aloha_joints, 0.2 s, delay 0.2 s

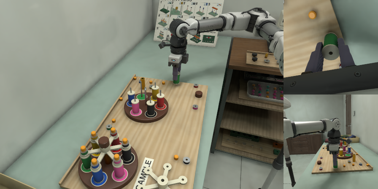R joints 70 92 -87 117 -87 92 -133, 668 -90 59, 0 0 -100, 0 -100 0, 27. Torso joints 524. Base. Camera 406 742 576, 39 -71 -58, -89 -45 -5
[1.229, 1.604, -1.516, 2.040, -1.517, 1.601, -2.328, 0.25, 0.524, 0.000, 0.000, 0.000]

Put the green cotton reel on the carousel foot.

[1.131, 1.699, -1.396, 1.967, -1.385, 1.678, -2.283, 0.00, 0.524, 0.000, 0.000, 0.000]
